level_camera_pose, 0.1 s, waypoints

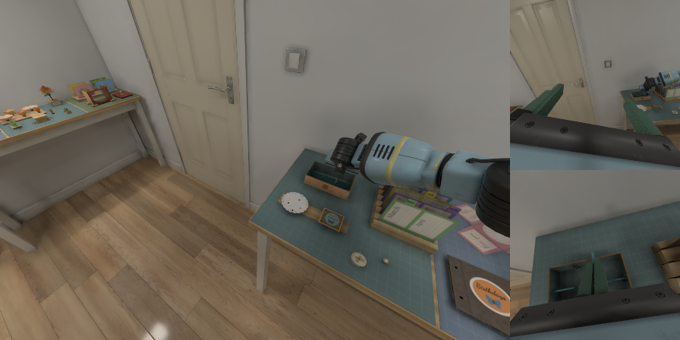R 341 459 542, 38 73 57, 84 0 -55, 2. L -423 -1 172, 52 7 85, 77 39 -50, 110. Base. Head 2 41. Camera 550, 0 66 75, 100 0 0
R585615386538573557584500445002 L394500293552507585577539450110 B500500500 E500500

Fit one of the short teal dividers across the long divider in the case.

R586617386537573557584500446000
